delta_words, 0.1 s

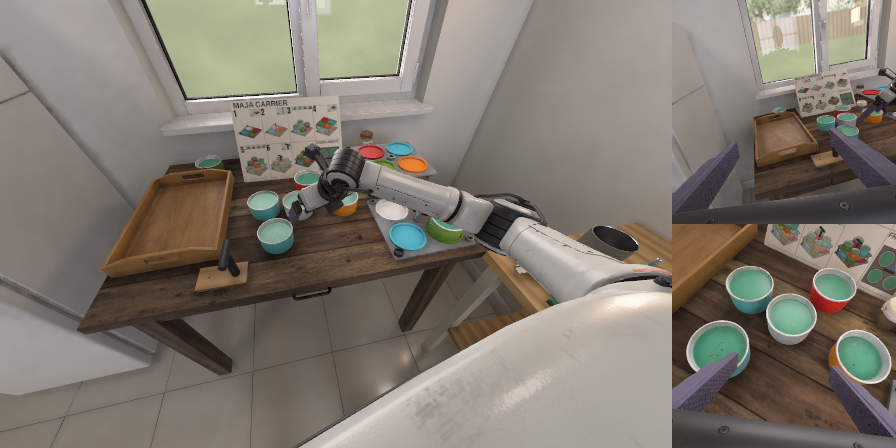R -64 437 484, -32 82 48, 84 0 55, 128. L -444 207 -15, -5 23 97, 100 1 5, 128. Base. Camera 546, 0 72 70, 100 0 0

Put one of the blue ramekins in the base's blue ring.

R left 55 down 4 near 22 ccw 6 L right 0
